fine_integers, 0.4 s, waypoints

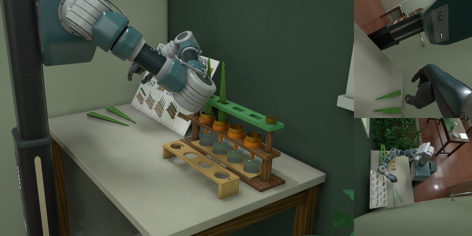R 297 92 200, -22 55 -81, -95 9 31, 22, tips 15 21 125, 15 73 125, 6 43 74, -10 40 66, -21 39 60. Base. Camera -253 -1254 595, 44 83 -35, 89 -46 1
29726,9177,20028,-17992,21668,8741,2211,1484,2097,12469,1530,7280,12529,641,4337,7373,-992,4048,6641,-2095,3872,5985,0,0,0

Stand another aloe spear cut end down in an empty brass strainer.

25127,18851,11437,-20491,15956,10025,2227,1553,2125,12466,1524,7267,12525,640,4344,7370,-997,4058,6640,-2061,3864,5987,0,19,-1
